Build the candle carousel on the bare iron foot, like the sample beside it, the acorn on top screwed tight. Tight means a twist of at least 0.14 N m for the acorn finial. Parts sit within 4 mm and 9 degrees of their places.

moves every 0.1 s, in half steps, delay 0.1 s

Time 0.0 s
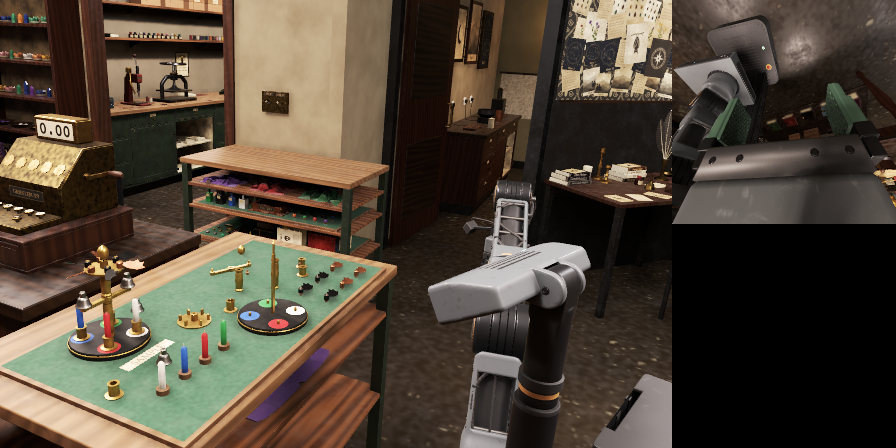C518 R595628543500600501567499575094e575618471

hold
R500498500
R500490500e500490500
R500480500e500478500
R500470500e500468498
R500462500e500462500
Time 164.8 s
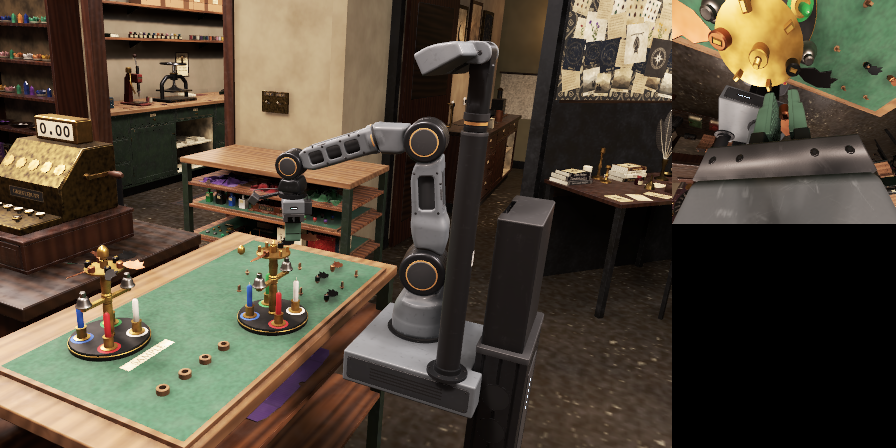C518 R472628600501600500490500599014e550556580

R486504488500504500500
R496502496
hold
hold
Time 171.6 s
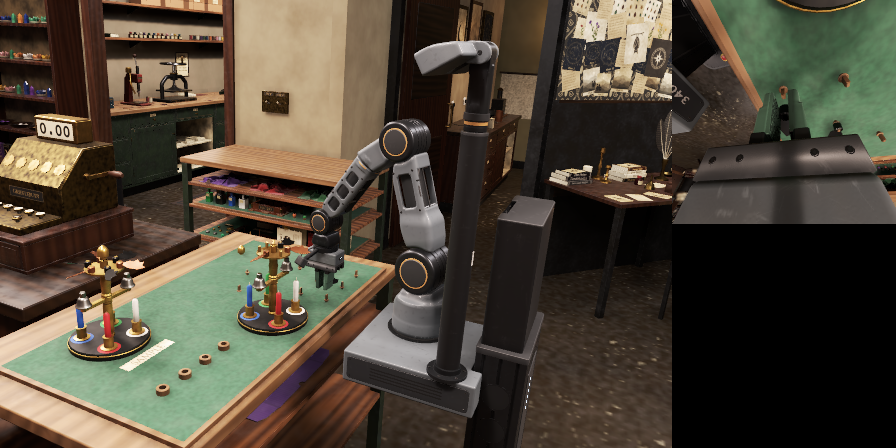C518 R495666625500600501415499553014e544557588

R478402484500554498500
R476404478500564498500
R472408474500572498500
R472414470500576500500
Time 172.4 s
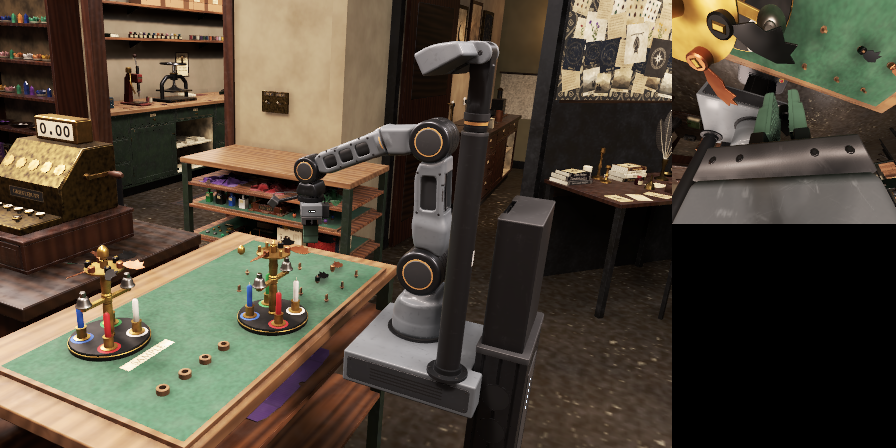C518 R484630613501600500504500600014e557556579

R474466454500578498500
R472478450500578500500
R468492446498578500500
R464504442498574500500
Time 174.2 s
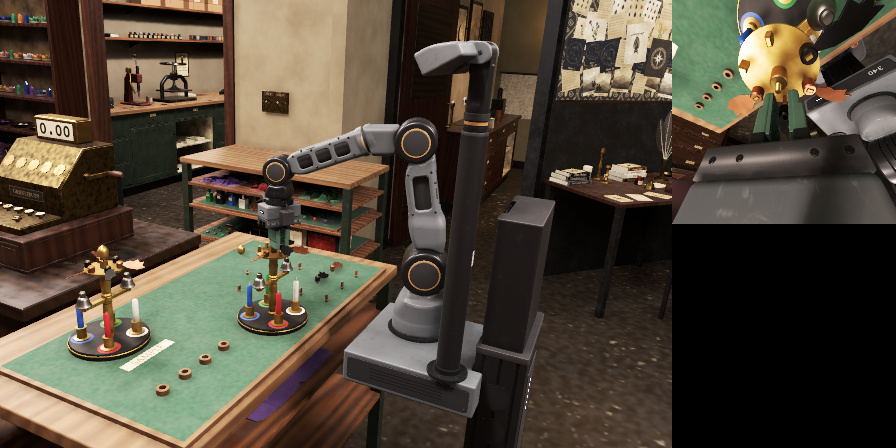C518 R467630591500600496582502558014e546556580

R500510500
R500512500
R500512500
R500512500498502500500
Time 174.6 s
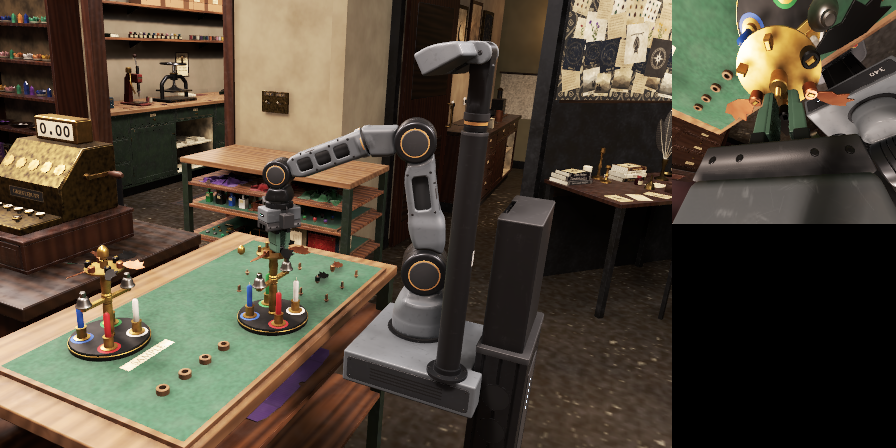C518 R466632592500600496582502558014e546556580

R500510500498504500500
R500508500
R500504500502502500510
R500502500502500500507
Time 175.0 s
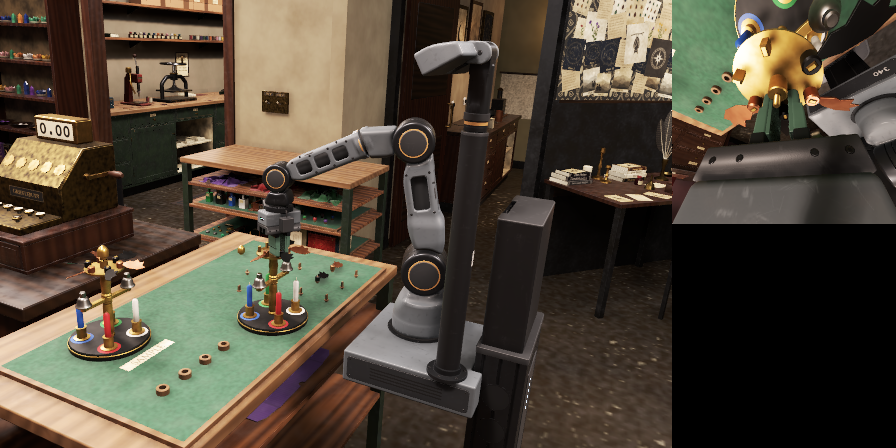C518 R467634591500600496583503556014e545557580

hold
hold
hold
hold
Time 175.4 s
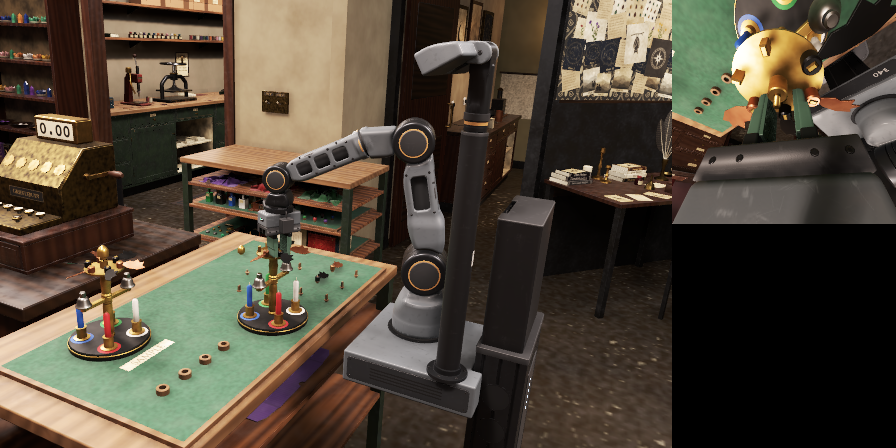C518 R466634591500600496583502556021e545557580

hold
hold
R498486500
R498472500
R498458506
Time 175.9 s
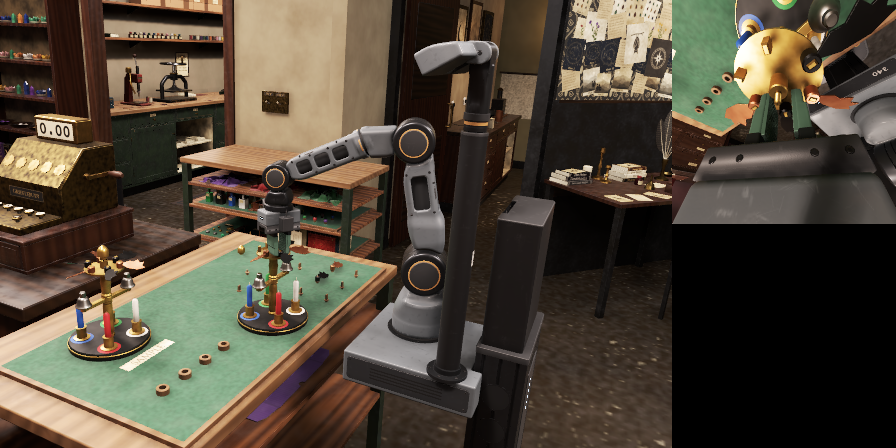C518 R466631591500600496583502556021e546556580

R498450516500504500508
R500456544500516500500
R502468572500526500500
R507488592502532500500
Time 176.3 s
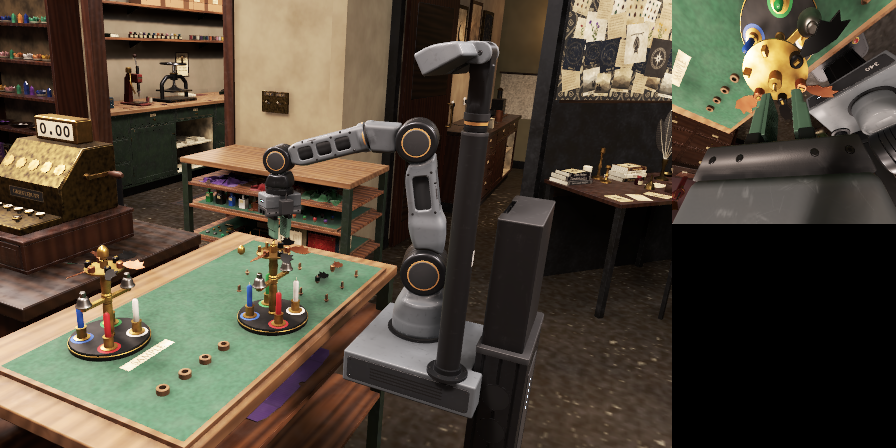C518 R466622600499600496588502547028e547556581

R511508598502536500500
R517522598502536500500
R521532598502538500500
R525538596502538500500
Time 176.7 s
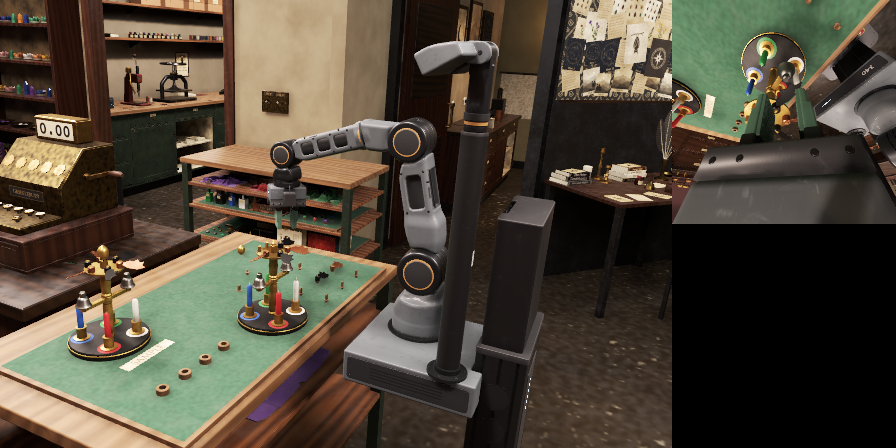C518 R470626622498600497598502522029e544557586

R527546594502538498500
R531552590502536498500
R533554588502534500500
R539558584502534500500
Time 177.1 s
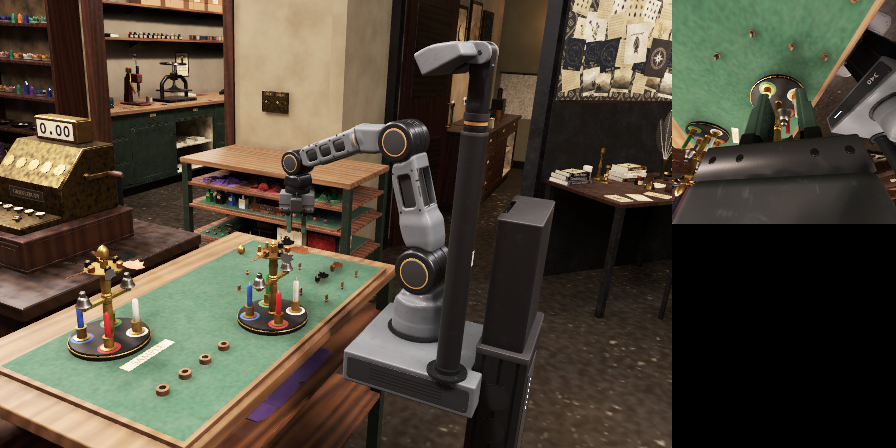C518 R476636642499600498600501494029e539559593

R541562580502532500500
R540564576502530500500
R542566574502528498500
R544570574502524498500
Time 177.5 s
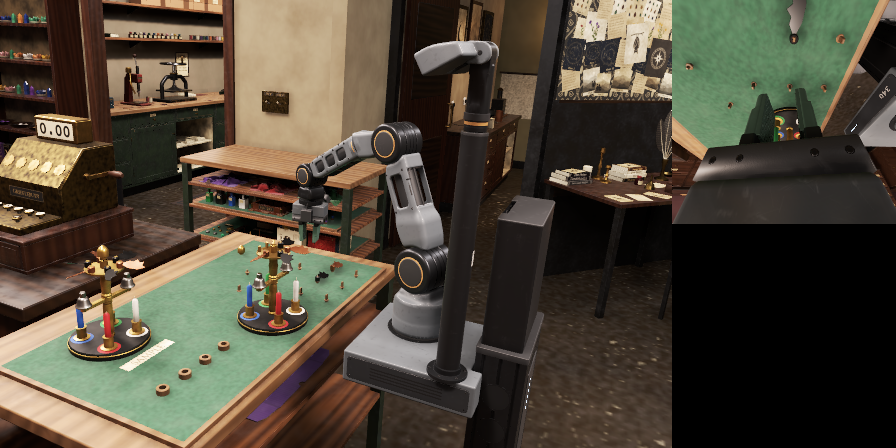C518 R485650659499600499596501471029e536563602

R544570570502520500500
R546572568502518500500
R544570566502516500500
R536562558502510498500
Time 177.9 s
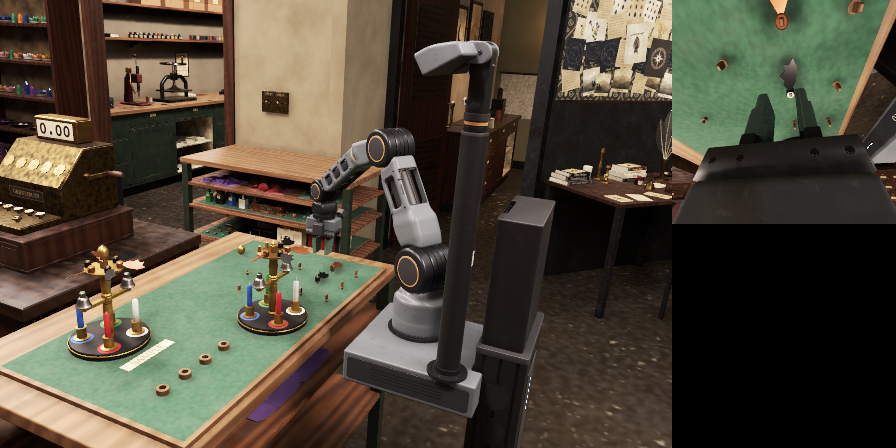C518 R495665674499600500591501458029e534569615

R530552548502506498500
R522540534
R514528524
R506512512
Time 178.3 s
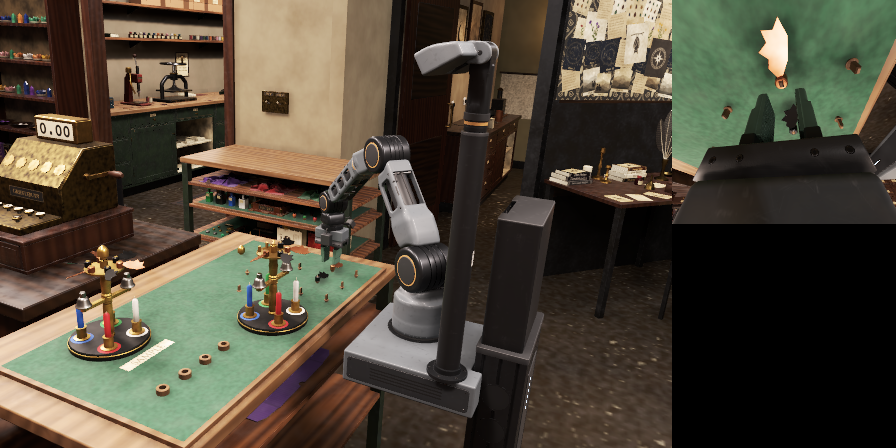C518 R500674682500600500590500456029e533574622

hold
hold
hold
R500506500
